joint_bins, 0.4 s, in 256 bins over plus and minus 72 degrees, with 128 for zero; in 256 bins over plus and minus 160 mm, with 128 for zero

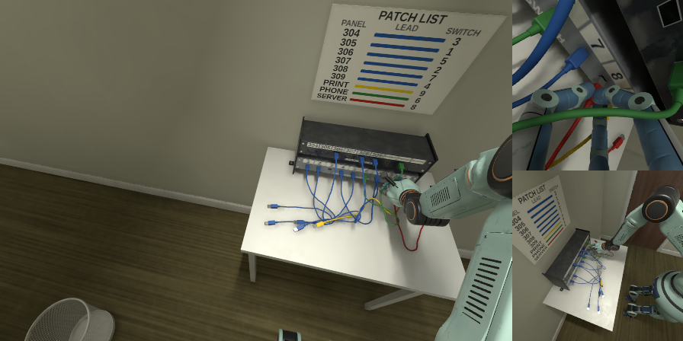R joints 18 45 110 -23 -37 73, 607 -162 88, 80 -5 -60, 23 -90 38, 3, tips 0 -12 146, 1 1 142, -10 10 147. Torso joints 266. Base. Camera 47 226 758, 61 13 -78, 21 -98 0

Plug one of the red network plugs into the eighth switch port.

128 129 126 128 129 129 0 128 128 128 128 128 128 127 129 129 128 128 128 128
